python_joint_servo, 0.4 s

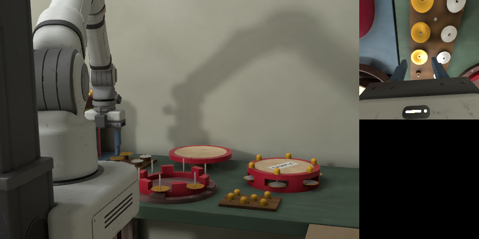R joints -15 51 88 0 41 12, 647 155 64, 1 0 -100, 4 -100 0, 57. Torso joints 511. Base. Camera -736 -436 397, 95 25 -16, 25 -97 -2
arm.servo_j([-0.257, 0.893, 1.536, 0.001, 0.707, 0.214])
arm.gripper.move(0.057)
torso.move(0.511)
base.move(0.000, 0.000, 0.000)

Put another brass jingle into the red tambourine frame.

arm.servo_j([-0.255, 0.935, 1.535, 0.001, 0.664, 0.211])
